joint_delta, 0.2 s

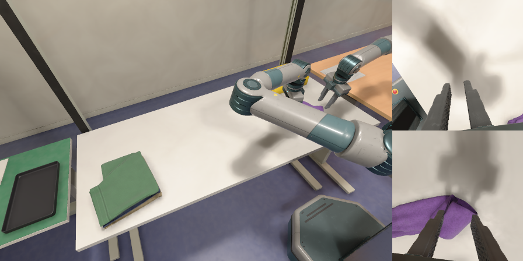R joints 92 36 -94 128 -101 90 15, 506 -136 88, 18 -4 -98, -96 20 -19, 49. L joints 107 39 -104 123 -81 80 -35, 496 159 142, 0 -1 -100, 90 -44 1, 24. Torso joints 639. Base. Camera -36 863 886, 65 -26 -71, -46 -88 -9

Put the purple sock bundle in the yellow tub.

R486463493518477515595500 L502514498505501507495500 B500500500
